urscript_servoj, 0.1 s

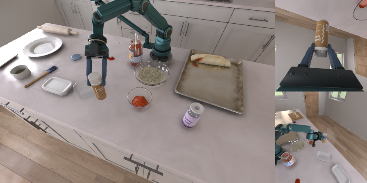R joints 31 40 56 50 55 -70, 467 -142 196, 76 28 -59, -34 94 0, 43. Camera 728 135 558, -59 -25 -77, -37 93 -2
servoj([0.5432, 0.7039, 0.9802, 0.8710, 0.9663, -1.2297])
rq_move(119)

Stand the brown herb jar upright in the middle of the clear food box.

servoj([0.7145, 0.7611, 0.9100, 0.9027, 1.0796, -1.3182])
rq_move(151)
